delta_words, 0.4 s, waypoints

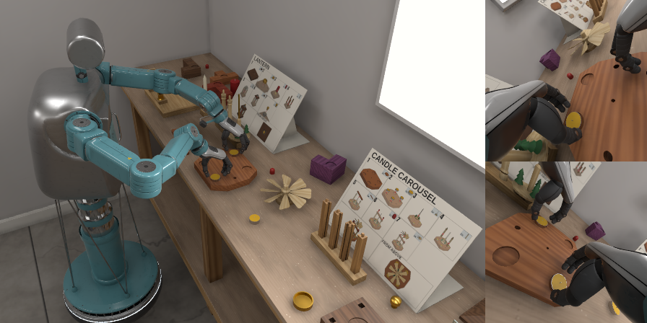R -99 1028 1337, -2 100 -1, 95 2 30, 46, tips 15 16 124, 21 76 126, 4 79 125. L -32 1026 1493, -1 100 0, -98 -1 21, 47, tips 16 -16 124, 21 -78 125, 4 -78 125. Base. Camera 1084, 0 59 81, 100 0 0

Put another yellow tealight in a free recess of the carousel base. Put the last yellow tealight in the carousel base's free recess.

R right 25 up 23 near 44 cw 6 open 9t500495500i500506500m500504500 L left 51 up 29 away 17 ccw 1 open 9t500505500i500496500m500496500 B500500500
